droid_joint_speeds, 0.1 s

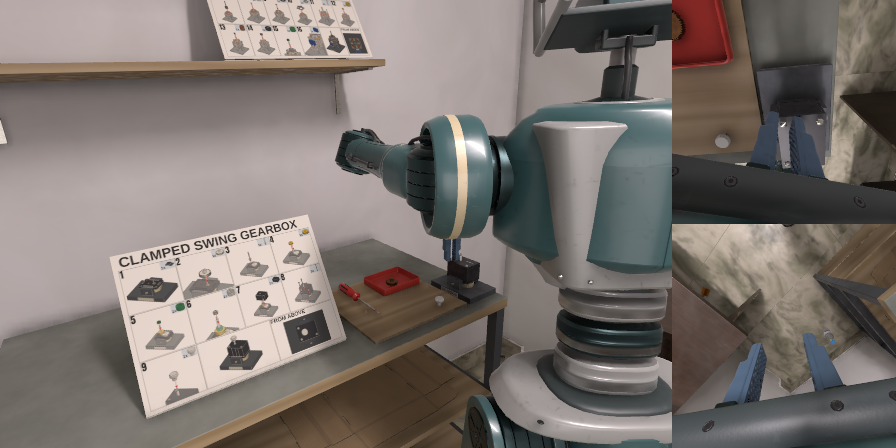R joints 115 53 -123 120 -83 72 -120, 390 -228 180, -1 0 -100, -2 100 0, 40. L joints 93 26 -112 89 -88 69 79, 485 105 98, 1 0 -100, 27 -96 0, 13. Torso joints 489. Base. Camera -549 346 530, 95 6 -30, 5 -100 -6

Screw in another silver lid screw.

[0.00, 0.00, 0.00, 0.00, 0.00, 0.00, 0.00, 0.64, 0.00, -0.02, 0.01, -0.02, 0.00, 0.04, 2.13, 0.88, 0.000, 0.000, 0.000, 0.00]
